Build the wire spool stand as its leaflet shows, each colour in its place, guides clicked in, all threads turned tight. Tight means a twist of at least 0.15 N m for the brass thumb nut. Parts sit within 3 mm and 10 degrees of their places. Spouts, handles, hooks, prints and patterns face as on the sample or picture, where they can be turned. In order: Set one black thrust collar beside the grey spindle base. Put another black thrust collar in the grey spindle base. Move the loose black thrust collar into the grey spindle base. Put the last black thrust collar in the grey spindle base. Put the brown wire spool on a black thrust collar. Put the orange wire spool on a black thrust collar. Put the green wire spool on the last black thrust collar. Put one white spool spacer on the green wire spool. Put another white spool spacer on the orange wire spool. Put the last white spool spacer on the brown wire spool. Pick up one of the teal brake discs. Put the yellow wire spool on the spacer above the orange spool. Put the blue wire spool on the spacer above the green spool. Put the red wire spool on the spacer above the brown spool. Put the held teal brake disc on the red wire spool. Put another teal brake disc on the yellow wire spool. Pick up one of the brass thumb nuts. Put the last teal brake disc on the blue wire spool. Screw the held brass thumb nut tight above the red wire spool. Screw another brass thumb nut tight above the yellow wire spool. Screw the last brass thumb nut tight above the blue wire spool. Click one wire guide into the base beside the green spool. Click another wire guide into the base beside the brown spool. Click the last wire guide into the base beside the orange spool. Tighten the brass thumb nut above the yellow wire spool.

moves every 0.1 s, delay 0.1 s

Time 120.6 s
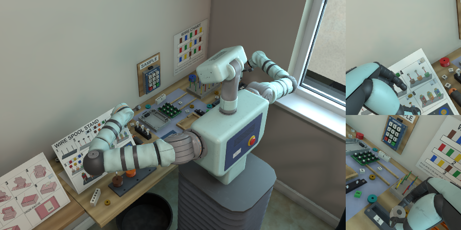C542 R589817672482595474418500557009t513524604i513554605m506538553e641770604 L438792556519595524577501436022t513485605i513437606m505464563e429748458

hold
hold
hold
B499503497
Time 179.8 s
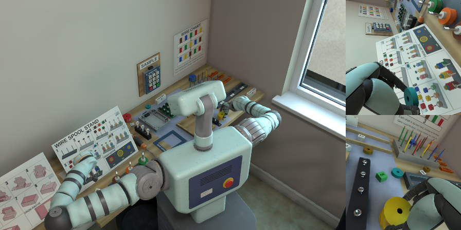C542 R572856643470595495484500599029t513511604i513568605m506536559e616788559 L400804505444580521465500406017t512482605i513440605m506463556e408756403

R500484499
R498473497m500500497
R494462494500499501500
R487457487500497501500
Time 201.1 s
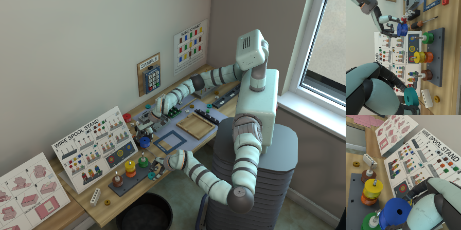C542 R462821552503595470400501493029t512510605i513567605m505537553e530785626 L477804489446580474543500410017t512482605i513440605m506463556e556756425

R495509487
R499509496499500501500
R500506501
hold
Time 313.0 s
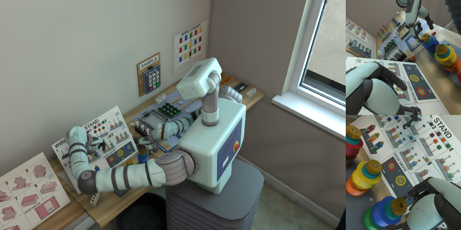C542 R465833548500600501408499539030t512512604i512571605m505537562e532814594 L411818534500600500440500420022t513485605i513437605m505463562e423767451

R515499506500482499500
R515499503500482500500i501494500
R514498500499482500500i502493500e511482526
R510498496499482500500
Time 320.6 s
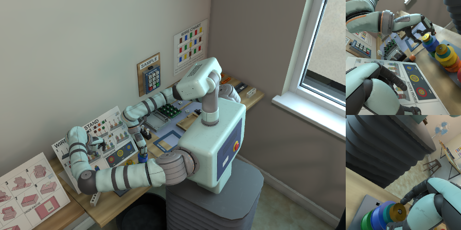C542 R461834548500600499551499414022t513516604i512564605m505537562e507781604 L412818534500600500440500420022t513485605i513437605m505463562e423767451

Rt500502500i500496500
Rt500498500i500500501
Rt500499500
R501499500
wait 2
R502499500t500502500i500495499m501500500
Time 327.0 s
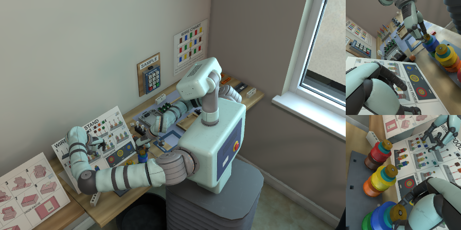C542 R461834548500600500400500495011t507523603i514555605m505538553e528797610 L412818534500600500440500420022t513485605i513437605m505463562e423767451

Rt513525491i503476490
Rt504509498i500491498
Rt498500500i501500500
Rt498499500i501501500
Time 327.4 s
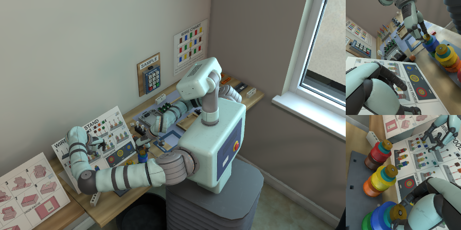C542 R461834548500600500400500495013t508522604i513556605m505538553e528797610 L412818534500600500440500420022t513485605i513437605m505463562e423767451

R501499500t499499500i501501500
Rt500498500i501501500
Rt501493500i501505500m500500501
Rt504494500i500506500m500499505
Rt505497501i499504500m500500505
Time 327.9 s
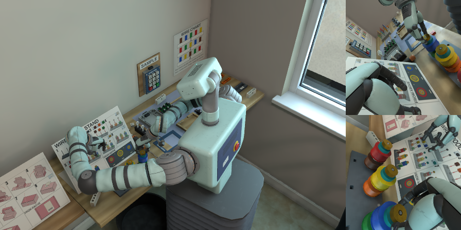C542 R461834548500600500400500495020t507517604i514561606m505538554e527798610 L412818534500600500440500420022t513485605i513437605m505463562e423767451

Ri499500500m500500505
Rt503501500i499499500m500500505
Rm500499504
hold
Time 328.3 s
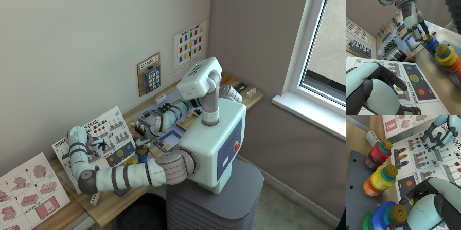C542 R461834548500600500400500495021t512516605i513563606m505537561e527798610 L412818534500600500440500420022t513485605i513437605m505463562e423767451

hold
R501499504501498500500
R500499510502496500500
R500499520504493501500
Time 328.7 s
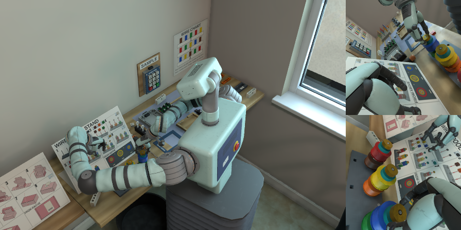C542 R461834549500600501400500493021t512516604i513563606m505536562e528796611 L412818534500600500440500420022t513485605i513437605m505463562e423767451

R500499529505490501500
R499500536506487501500
R498500540507485502500
R498500541508485502500
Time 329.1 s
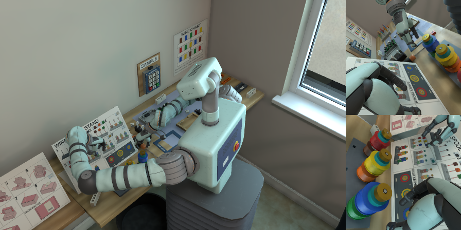C542 R460835563498600509403500476021t512516604i513563606m505536562e536788620 L412818534500600500440500420022t513485605i513437605m505463562e423767451

R499500541508485502500
R499500542507485503500
R498499541507485504500
R498500541507485504500
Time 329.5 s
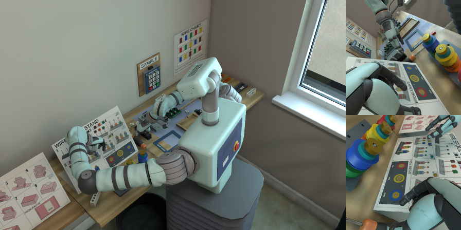C542 R458835582490598519411500454021t512516604i513563606m505536562e543778627 L412818534500600500440500420022t513485605i513437605m505463562e423767451

R499501541507484504500
R499500540507485504500
R499500536506487504500
R500503528504490504500
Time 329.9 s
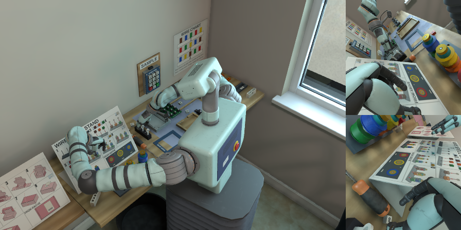C542 R457836600479595525424500435021t512516604i513563606m505536562e548770630 L412818534500600500440500420022t513485605i513437605m505463562e423767451

R500507520503492503500
R501510510502495502500
R501510503
R501506500501500500500
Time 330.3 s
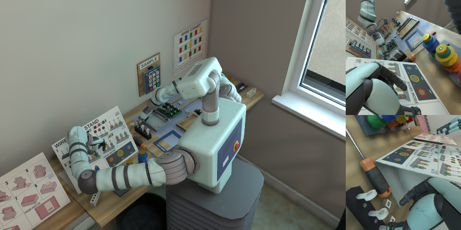C542 R457840608473593525430499428021t512516604i513563606m505536562e549771630 L412818534500600500440500420022t513485605i513437605m505463562e423767451

hold
hold
hold
hold
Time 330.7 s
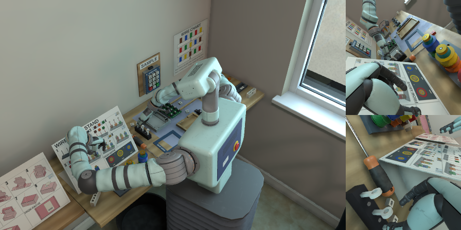C542 R457841608473593526430500428021t512516604i513563606m505536562e549771630 L412818534500600500440500420022t513485605i513437605m505463562e423767451

R500498498
hold
hold
hold
R501503499i500498499
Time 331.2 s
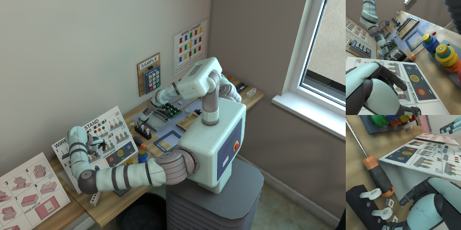C542 R456841608473593526430500428021t512516604i513563606m505536562e549771630 L412818534500600500440500420022t513485605i513437605m505463562e423767451

R502508499t500505500i500494499m500500499
R502510498t500501500i499498500m500500501
R501510498t500502500i500499500m500500501
R501506499t501506499i501494499m500500499
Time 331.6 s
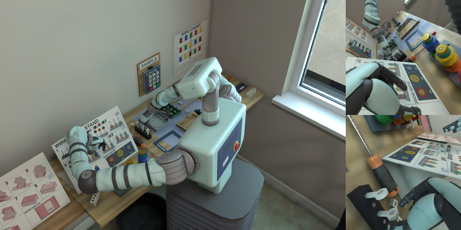C542 R457845607473593526430500428017t513518604i513560605m505536562e548774629 L412818534500600500440500420022t513485605i513437605m505463562e423767451

R501502500t500504500i500496500m500501500
Rt500503500
Rt499502501i499498501m500500501
Rt500503500i500496500
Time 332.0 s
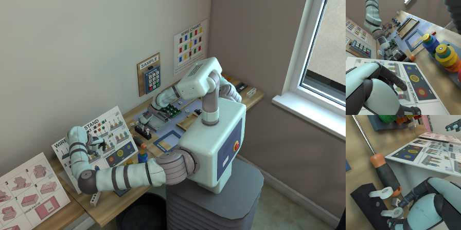C542 R457846608473593526430500428011t513522604i513556605m505537562e548774629 L412818534500600500440500420022t513485605i513437605m505463562e423767451

Rt500504500i500495500
Rt500501500i500498500
Rt501505499i501495499m500500499
R501497499t501509498i502491497m500500497 L501499500t500498500i500501500
R501493499t501511497i502489496 L504500503501500500500t500499500
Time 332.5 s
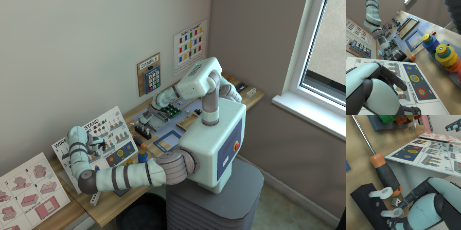C542 R457846608473593526430500428009t513524605i513553606m505536562e548774629 L412818534500600500440500420022t513485605i513437605m505463562e423767451

R501486499m500500497 L509501509502501501500
R501476499t501512497i501490497m500500497 L517503518502501503500
R501467499e501479505 L524505526503501504500
R503463497m500500497 L529507532504502504500
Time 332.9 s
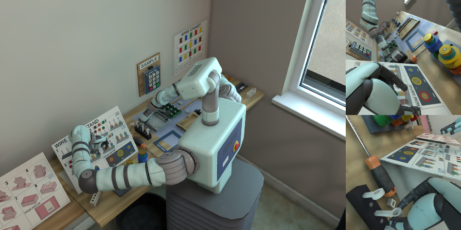C542 R457839608473593526430500428007t513525604i513552605m505537558e549768630 L417820541497600502439500420020t513484605i513438605m505463562e424769455

R507465493 L531508536504502505500
R515475485 L532509538504502506500
R523487476m500500498 L533509538505502505500
R531496469 L533508537505502505500
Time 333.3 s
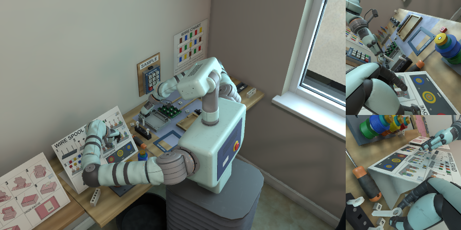C542 R461826603473593527430500428007t513525604i513552605m505537556e555762632 L430825558490599508437500423020t513484605i513438605m505463562e426774467

R536499464 L533508537505502505500
R536501461m500501498 L533509538505502505500e512506535
R533502459 L533509538505502505500
R526502455 L532509537505502505500
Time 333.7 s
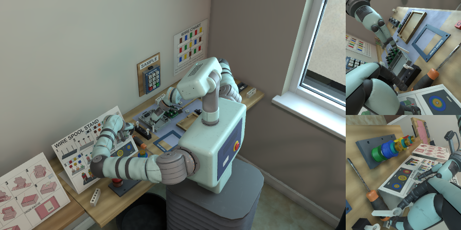C542 R476826587473592527430500428007t513525604i513552605m505537553e562765632 L444829575483597515434500425020t513484605i513438605m505463562e431776483

R517502451 L532509537505502505500
R504501449 L531509536505502505500
R494500448 L530509535505502505500
R485500450 L524511529504502504500
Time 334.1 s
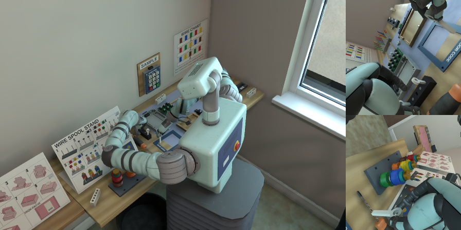C542 R482828566473593526430500428007t513525604i513552605m505538553e552781627 L458834592477595522432500427020t513484605i513438605m505463562e441780498

R479501452 L518513521503501503500
R478506454500499500500 L510513510502500502500
R481513459 L504511502
R486522470 L501506499
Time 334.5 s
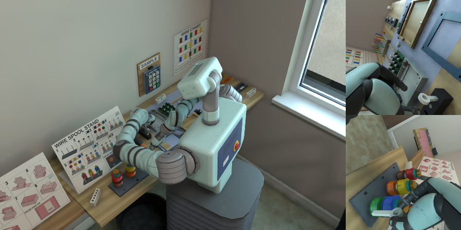C542 R473830546473593526431500428007t513525604i513553605m505538553e532794615 L464840601473593525430500428020t513484605i513438605m505463562e448784504

R492529482
R497524492
R500516497
R501507499
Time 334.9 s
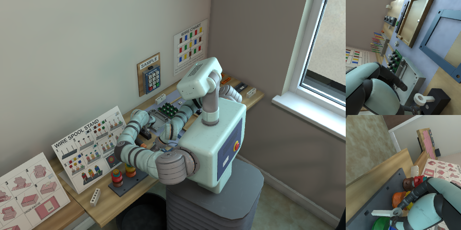C542 R469841539473593526431500428007t513525604i513553605m505538553e532801609 L465841601473593526431500428020t513484605i513438605m505463562e448784504

R501502500
hold
hold
hold
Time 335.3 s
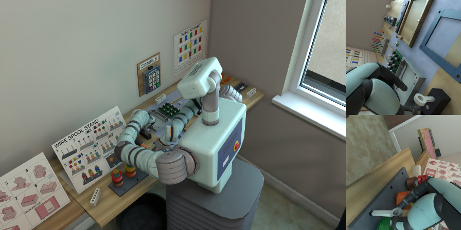C542 R470843539473593526431500428007t513525604i513553605m505538553e532801609 L464841601473593526431500428020t513484605i513438605m505463562e448784504

hold
hold
L500498498
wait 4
R501501499
R501504499
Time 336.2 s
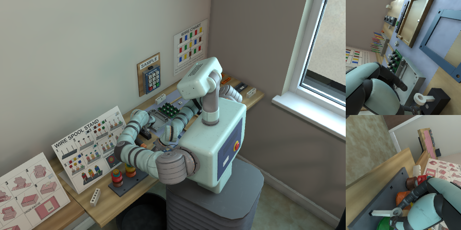C542 R470843539473593526431500428007t513525604i513553605m505538553e533802609 L464841601473593526431500428020t513484605i513438605m505463562e448784504

R501504499
R500504499
R500504499
R500502498e498499501
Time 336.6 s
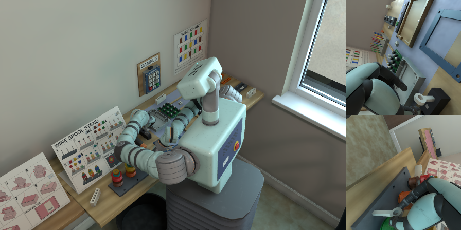C542 R470845539473593526431500428007t513525604i513553605m505538553e533803609 L464841601473593526431500428020t513484605i513438605m505463562e448784504

R500500498
hold
hold
Rt500506499i501494499
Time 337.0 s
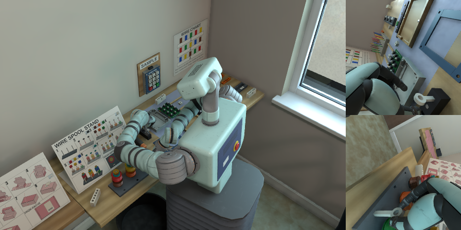C542 R470846539473593526431500428008t513525605i513553605m505538553e533802609 L464841601473593526431500428020t513484605i513438605m505463562e448784504

Rt501500500i500499500
Rt500499500i500501500
Rt500499500i500501500
Rt500498500i500502500
Rt500497500i500503500
Rt500495500i500505500m500499504
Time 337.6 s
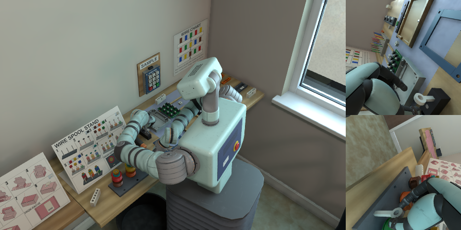C542 R470846539473593526431500428012t512522605i513556606m505538553e533802609 L464841601473593526431500428020t513484605i513438605m505463562e448784504

Rt500497500m500500505
Rm500500505
Rm500500505
hold
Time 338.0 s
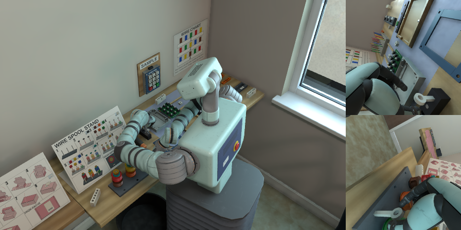C542 R470846539473593526431500428017t512519605i513560606m505537559e533802609 L464841601473593526431500428020t513484605i513438605m505463562e448784504

Rm500499503
Rm500500502
hold
R500498499
R500497499m500500501
R501494499t500507500i500493500
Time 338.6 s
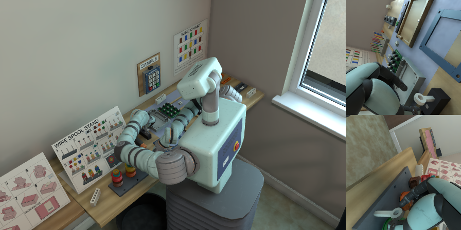C542 R469846539473593526431500428017t512519605i513560606m506537562e533802609 L464841601473593526431500428020t513484605i513438605m505463562e448784504

R501492499t501512500i501488500
R501491499t501505499i501494499
R500491500t500502499i500496499
R500493499t500504500i500497500
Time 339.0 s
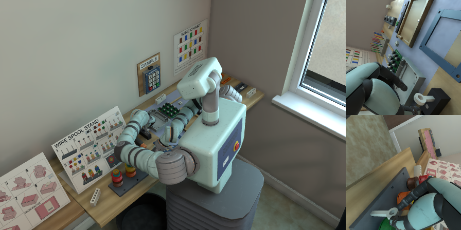C542 R470843539473593526431500428004t513527604i514551605m506537562e532801609 L464841601473593526431500428020t513484605i513438605m505463562e448784504

R501496499t500504499i500495499m500500499
Rt499500500i500498500m499500500
Rt499500500i500499500
Rt500504499i500496499m500500499
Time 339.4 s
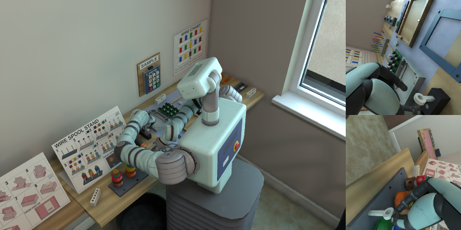C542 R470841539473593526431500428001t512529604i513548605m505537562e532801610 L464841601473593526431500428020t513484605i513438605m505463562e448784504

R500500499t500501500i500499500m501500500
R500502499t501507498i501492497m500500499
R501504499t500500501i500500501m500500501
R501505499t500502501i500498501
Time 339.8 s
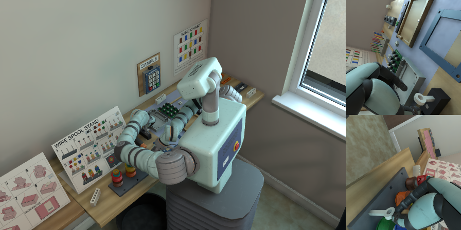C542 R470843539473593526431500428000t513532604i514544604m505537562e532801609 L464841601473593526431500428020t513484605i513438605m505463562e448784504

R501506499t500503499i500498499
R500507499t502504498i501496497m500500499
R500507500m500500498
Rt503504499
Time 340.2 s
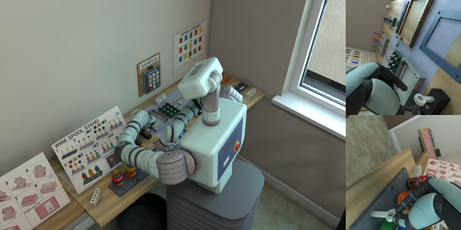C542 R470844539472593526431500428000t510532603i514546605m505537562e533802609 L465841600473593526431500428020t513484605i513438605m505463562e448784504

Rm500500498
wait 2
R499502500i501495499
R499499500t503501500i500499500m500500501
R500495501t503498501i500502501m500500502
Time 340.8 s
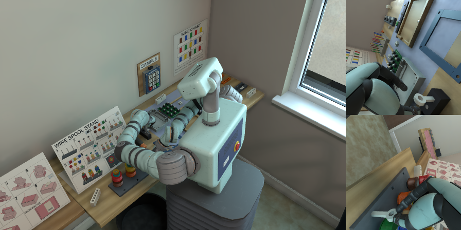C542 R470843539473593526431500428000t511532604i514546605m505537560e532802609 L464841601473593526431500428020t513484605i513438605m505463562e448784504

R501492500t502497501i500504501
Ri499504501m500500502
Ri499502500
R500498499
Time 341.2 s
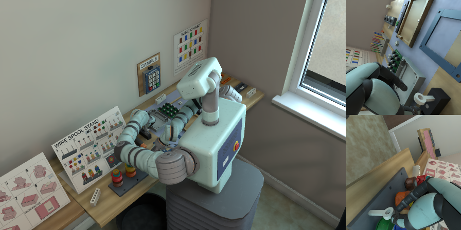C542 R470842539473593526431500428001t513529604i513550606m505537562e532801609 L464841601473593526431500428020t513484605i513438605m505463562e448784504

R500498499
L500500498t500498500i500502500
L500504498t499496499i500504499
L500507498t500498500i500501500
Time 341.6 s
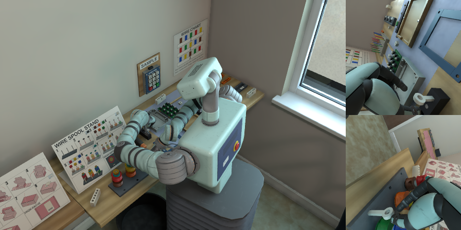C542 R470841539473593526431500428001t513529604i513549605m505537563e532801609 L464842600473593526431500428018t513482604i513440605m505463562e448785504

L500509498t500499500
L501509499t500499500i500501500
L501506499t500496500i500504500
L500502499i500505500
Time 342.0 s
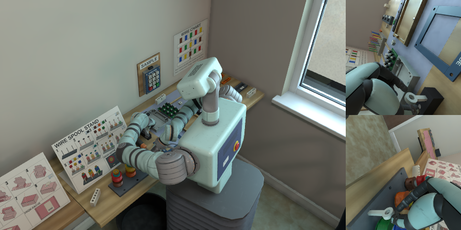C542 R470841539473593526431500428001t513529604i513549605m505537563e532801609 L464846600473593526431500428015t513480604i513441605m505463562e450787504

Lt500496500i500504500
L501498498501500500500t500496500i500505500
L501498498i500505500
Lt499500500i500501500
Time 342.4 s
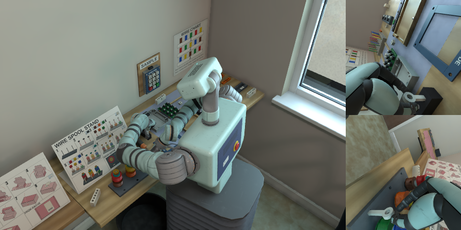C542 R470841539473593526431500428001t513529604i513549605m505537563e532801609 L464846600473593526431500428009t513477605i513446606m505463562e449787503

Lt500496499i501504499
Lt500491497i501508497m500500497
Lt501489497i501510497
L500493499
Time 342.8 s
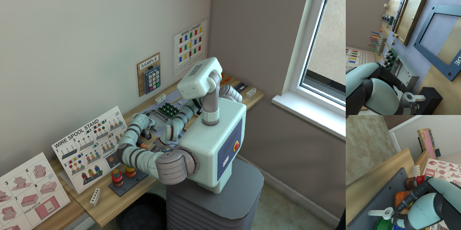C542 R470841539473593526431500428001t513529604i513549605m505537563e532801609 L464846600473593526431500428008t513475604i513447605m505463560e449787503

L500486499t501490497i501510497m500500497
L501477499
L501471497m500500497
L499473491
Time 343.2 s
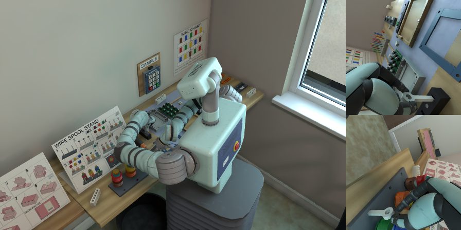C542 R470841539473593526431500428001t513529604i513549605m505537563e532801609 L464837600473593526431500428007t513475604i513447605m506463557e446783503

L496479483m500500497
L492482471e476489476
L490483460
L489483454m500499498
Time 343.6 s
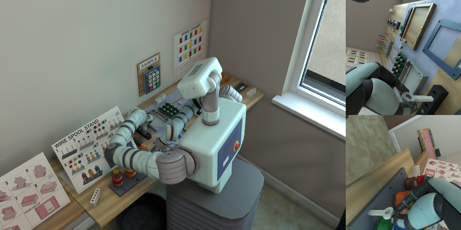C542 R470842539473593526431500428001t513529604i513549605m505537563e532801609 L461829589473592527431500428007t513475604i513447605m506463554e436778492

L488483452
L488483452
R501498499t500497500i500503500 L489483452
R501493500t500492500i500508500 L489483452
